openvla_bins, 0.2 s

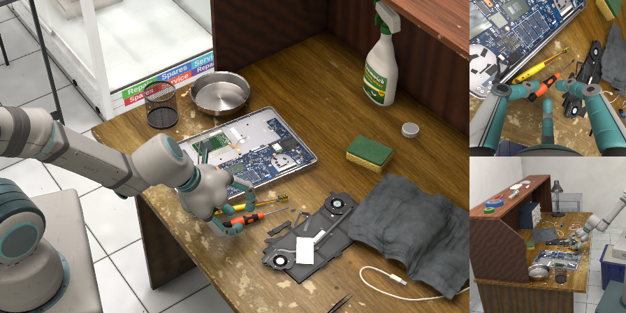R 7 128 1720, 54 44 71, 68 27 -68, 37, tips 0 -28 179, 24 14 179, -24 14 179. Camera 1361, -3 -70 -71

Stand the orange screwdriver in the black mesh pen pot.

131 135 136 128 128 128 52 128 128 128 128 128 128 128 128 128
